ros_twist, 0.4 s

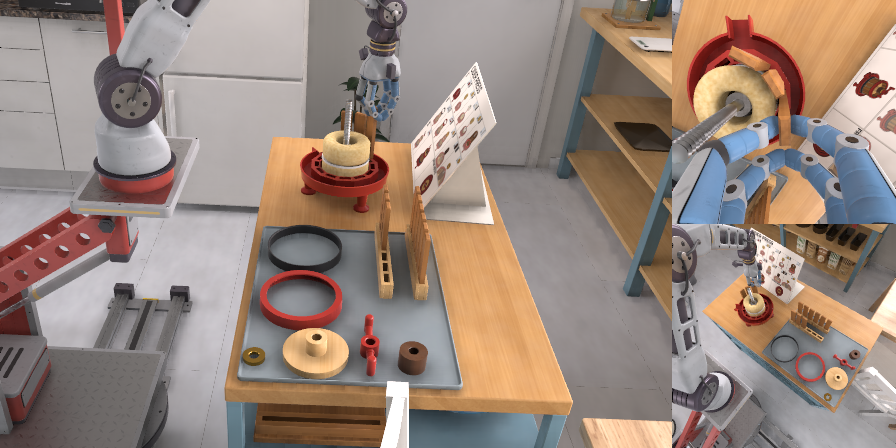R 765 211 216, 0 0 -100, 86 51 0, 3, tips 18 -9 145, 18 10 145, -18 5 145, -18 -4 145. Base. Camera 645 -1350 859, 2 85 -53, 100 1 5

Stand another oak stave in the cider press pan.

twist: {linear: {x: -0.002, y: -0.001, z: -0.043}, angular: {x: 0.00, y: -0.02, z: 0.00}}
gripper: {position: 0.000}
thumb: {thumb_x: 0.000, thumb_y: 0.000, thumb_z: 0.000}
index: {index_x: 0.000, index_y: 0.000, index_z: 0.000}
middle: {middle_x: 0.000, middle_y: 0.000, middle_z: 0.000}
ring: {ring_x: 0.000, ring_y: 0.000, ring_z: 0.000}
cmd_vel: {linear: {x: 0.000, y: 0.000}, angular: {z: 0.000}}
